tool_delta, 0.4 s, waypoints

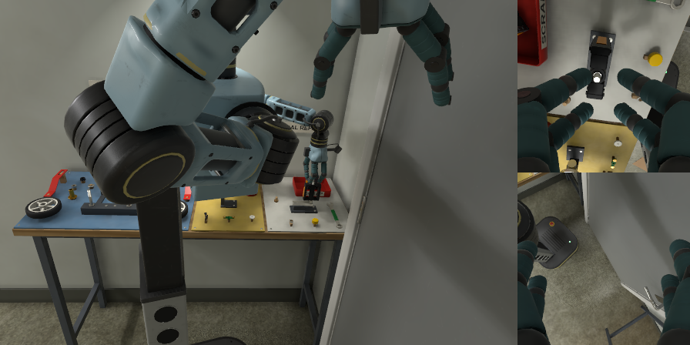R 140 74 381, 31 86 41, 89 -12 -44, 112, tips 19 -66 131, 19 66 131, -19 66 131, -19 -66 131. L 239 579 1092, 0 100 2, 21 2 -98, 21, tips 19 19 130, 19 -18 130, -19 -18 130, -19 18 130. Base. Camera 731, 3 46 89, 100 -6 0

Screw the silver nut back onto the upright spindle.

R499500500500500500500 L423569502499499410501t500500501i500498501m500498501r500501501 B500500500
